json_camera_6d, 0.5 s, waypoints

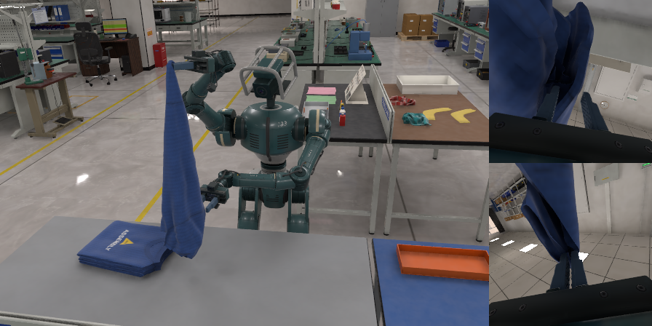R -223 -308 1335, -75 23 -62, 66 27 -70, 5. L -155 165 1543, -38 47 -80, 92 12 -36, 38. Base. Camera 1875, -4 -91 -41
{"right": {"position": [-0.223, -0.308, 1.335], "rotation": [-0.011, 0.935, 0.356, 0.661, 0.274, -0.699], "gripper": 0.005}, "left": {"position": [-0.155, 0.165, 1.543], "rotation": [0.074, 0.874, 0.481, 0.923, 0.122, -0.364], "gripper": 0.038}, "base": [0.000, 0.000, 0.000]}

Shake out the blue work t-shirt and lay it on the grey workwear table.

{"right": {"position": [-0.223, -0.309, 1.335], "rotation": [-0.013, 0.935, 0.354, 0.661, 0.273, -0.698], "gripper": 0.007}, "left": {"position": [-0.155, 0.165, 1.543], "rotation": [0.074, 0.874, 0.481, 0.923, 0.122, -0.364], "gripper": 0.000}, "base": [0.000, 0.000, 0.000]}
